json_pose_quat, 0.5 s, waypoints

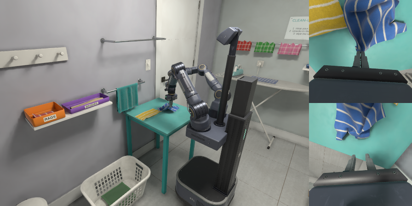R 614 -184 136, -1 0 -100, 88 47 -1, 30. L 471 -10 87, 0 0 -100, -33 -94 0, 2. Base. Camera -467 1231 796, 62 -67 -40, -73 -68 1
{"right": {"position": [0.614, -0.184, 0.136], "rotation": [0.003, -0.517, -0.856, 0.001], "gripper": 0.030}, "left": {"position": [0.471, -0.010, 0.087], "rotation": [0.000, -0.986, 0.168, 0.001], "gripper": 0.002}, "base": [0.000, 0.000, 0.000]}

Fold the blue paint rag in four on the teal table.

{"right": {"position": [0.618, -0.182, 0.136], "rotation": [0.003, -0.489, -0.872, 0.001], "gripper": 0.033}, "left": {"position": [0.464, -0.007, 0.089], "rotation": [-0.001, -0.986, 0.166, 0.002]}, "base": [0.000, -0.001, 0.000]}
